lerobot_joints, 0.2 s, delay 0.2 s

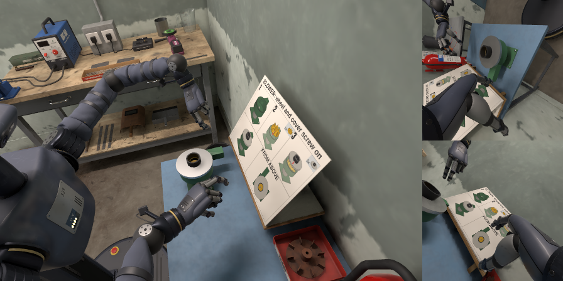R joints 106 48 -109 128 6 -45 83, 555 -51 176, 66 24 -71, 51 55 66, 85, tips 15 -3 125, 24 97 126, 6 97 126, -10 40 66, -22 40 59. L joints 111 63 -95 88 115 -76 -88, 575 334 186, 51 16 -84, 18 94 29, 96, tips 15 13 123, 24 -106 124, 6 -107 125, -10 -40 65, -21 -39 59. Torso joints 571. Base. Camera 555 -423 779, 2 71 -70, 98 -15 -12
{"right_j1.pos": 106.5, "right_j2.pos": 48.3, "right_j3.pos": -109.2, "right_j4.pos": 128.1, "right_j5.pos": 6.1, "right_j6.pos": -44.8, "right_j7.pos": 83.2, "right_grip.pos": 89, "right_thumb_x.pos": 15.1, "right_thumb_y.pos": -3.2, "right_thumb_z.pos": 124.5, "right_index_x.pos": 23.7, "right_index_y.pos": 97.0, "right_index_z.pos": 125.6, "right_middle_x.pos": 6.1, "right_middle_y.pos": 97.0, "right_middle_z.pos": 125.5, "right_ring_x.pos": -10.2, "right_ring_y.pos": 40.1, "right_ring_z.pos": 65.6, "right_little_x.pos": -21.8, "right_little_y.pos": 39.5, "right_little_z.pos": 59.3, "left_j1.pos": 111.3, "left_j2.pos": 62.6, "left_j3.pos": -95.5, "left_j4.pos": 87.8, "left_j5.pos": 114.9, "left_j6.pos": -76.0, "left_j7.pos": -88.1, "left_grip.pos": 100, "left_thumb_x.pos": 15.3, "left_thumb_y.pos": 12.6, "left_thumb_z.pos": 122.9, "left_index_x.pos": 24.1, "left_index_y.pos": -105.6, "left_index_z.pos": 124.3, "left_middle_x.pos": 6.0, "left_middle_y.pos": -106.5, "left_middle_z.pos": 125.1, "left_ring_x.pos": -9.8, "left_ring_y.pos": -40.2, "left_ring_z.pos": 64.6, "left_little_x.pos": -21.5, "left_little_y.pos": -38.9, "left_little_z.pos": 59.3, "t1.pos": 571.1, "forward.pos": 0.0, "left.pos": 0.0, "turn_left.pos": 0.0}

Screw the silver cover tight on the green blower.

{"right_j1.pos": 106.5, "right_j2.pos": 48.4, "right_j3.pos": -109.2, "right_j4.pos": 128.1, "right_j5.pos": 6.1, "right_j6.pos": -44.9, "right_j7.pos": 83.1, "right_grip.pos": 89, "right_thumb_x.pos": 15.0, "right_thumb_y.pos": -3.1, "right_thumb_z.pos": 124.5, "right_index_x.pos": 23.6, "right_index_y.pos": 96.3, "right_index_z.pos": 125.5, "right_middle_x.pos": 6.1, "right_middle_y.pos": 97.1, "right_middle_z.pos": 125.5, "right_ring_x.pos": -10.2, "right_ring_y.pos": 40.1, "right_ring_z.pos": 65.6, "right_little_x.pos": -21.7, "right_little_y.pos": 39.6, "right_little_z.pos": 59.2, "left_j1.pos": 106.9, "left_j2.pos": 74.1, "left_j3.pos": -93.0, "left_j4.pos": 92.8, "left_j5.pos": 108.4, "left_j6.pos": -54.9, "left_j7.pos": -81.3, "left_grip.pos": 100, "left_thumb_x.pos": 15.2, "left_thumb_y.pos": 12.6, "left_thumb_z.pos": 122.9, "left_index_x.pos": 24.1, "left_index_y.pos": -105.5, "left_index_z.pos": 124.3, "left_middle_x.pos": 5.5, "left_middle_y.pos": -106.3, "left_middle_z.pos": 124.8, "left_ring_x.pos": -9.8, "left_ring_y.pos": -40.3, "left_ring_z.pos": 65.9, "left_little_x.pos": -21.3, "left_little_y.pos": -38.9, "left_little_z.pos": 59.4, "t1.pos": 571.2, "forward.pos": 0.1, "left.pos": 0.0, "turn_left.pos": 0.0}
